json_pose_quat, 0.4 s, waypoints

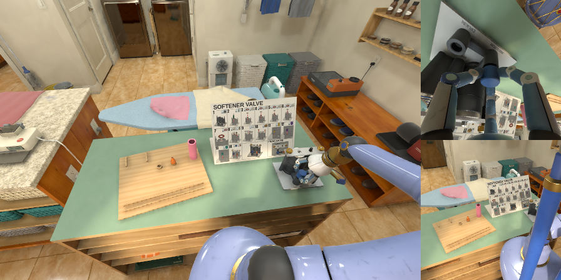R 404 -308 86, 27 18 -95, -15 98 15, 29, tips 0 -23 146, 20 10 146, -19 10 146. Base. Camera 20 140 750, 69 -9 -72, -13 -99 0
{"arm": {"position": [0.404, -0.308, 0.086], "rotation": [0.143, -0.066, 0.984, 0.084], "gripper": 0.029, "thumb": [0.000, -0.023, 0.146], "index": [0.020, 0.010, 0.146], "middle": [-0.019, 0.010, 0.146]}, "base": [0.000, 0.000, 0.000]}

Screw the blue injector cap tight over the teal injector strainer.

{"arm": {"position": [0.401, -0.304, 0.083], "rotation": [0.159, 0.304, 0.939, 0.033], "gripper": 0.014, "thumb": [0.001, -0.007, 0.139], "index": [0.005, -0.001, 0.138], "middle": [-0.007, 0.003, 0.141]}}
